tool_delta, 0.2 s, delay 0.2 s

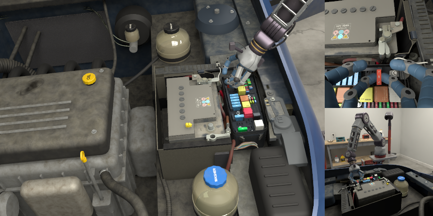R 143 891 971, -60 80 -8, -4 7 100, 38, tips 18 -27 131, 18 27 131, -18 9 146, -18 -9 146. Camera 889, -8 72 69, 99 11 0

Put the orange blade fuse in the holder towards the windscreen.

R503501502500501500499t500500500i500501499m500481491r500519491
